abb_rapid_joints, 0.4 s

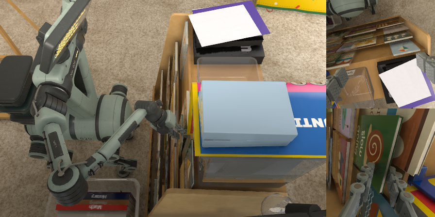R joints 124 58 -123 126 -106 65 -19, 546 -222 784, 49 0 -87, 87 0 49, 24. L joints 165 24 -134 68 -30 115 -150, 438 200 1195, 0 0 -100, 0 100 0, 116. Torso joints 210. Camera 527 -669 1739, -5 51 -86, 100 3 -4
T_ROB_R: MoveAbsJ [123.8,58.4,-123.4,125.9,-106.4,64.9,-19.4], vmax, fine, tool0;
T_ROB_R: g_MoveTo 24.0;
T_ROB_L: MoveAbsJ [165.4,23.9,-134.2,68.3,-30.2,115.1,-149.6], vmax, fine, tool0;
T_ROB_L: g_MoveTo 116.0;
Set_torso [210.0];

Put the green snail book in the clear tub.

T_ROB_R: MoveAbsJ [122.4,54.1,-121.5,116.7,-91.5,68.3,-29.3], vmax, fine, tool0;
T_ROB_R: g_MoveTo 20.6;
T_ROB_L: MoveAbsJ [165.4,23.9,-134.2,68.3,-30.1,115.1,-149.5], vmax, fine, tool0;
